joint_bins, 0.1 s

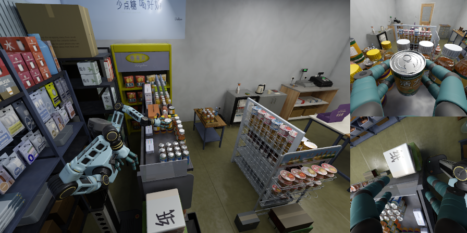R joints 21 142 28 96 -34 112 42, 281 -296 291, 21 -7 -97, -93 28 -22, 74, tips 18 -45 131, 19 45 131, -19 45 131, -19 -45 131. L joints -14 135 34 124 -122 61 4, 562 265 186, 92 25 -31, 26 -97 -1, 58, tips 19 35 130, 19 -39 131, -19 -36 131, -19 33 131. Torso joints 929. Base. Camera 444 -885 926, 14 85 -50, 99 -17 0

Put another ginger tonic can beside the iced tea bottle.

128 128 128 128 128 128 128 169 128 128 128 128 128 128 128 128 128 128 128 128 126 128 127 129 124 128 131 98 128 128 128 128 128 128 128 128 128 128 128 128 128 128 128 128
